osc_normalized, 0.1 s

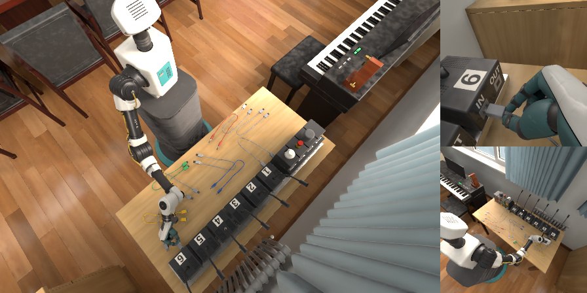R 559 -584 49, 70 -12 -71, -17 -99 0, 0, tips 15 38 125, 16 55 126, 7 43 71, -10 40 63, -22 40 58. Base. Camera 687 -386 1199, -21 28 -94, 80 59 0

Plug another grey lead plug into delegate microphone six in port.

[0.014, -0.004, 0.002, 0.000, 0.001, -0.024, 1.00, 0.000, 0.010, -0.006, 0.003, -0.010, -0.006, 0.000, 0.000, -0.007, 0.000, 0.000, -0.007, 0.000, 0.000, 0.000, 0.000, 0.000, 0.000]
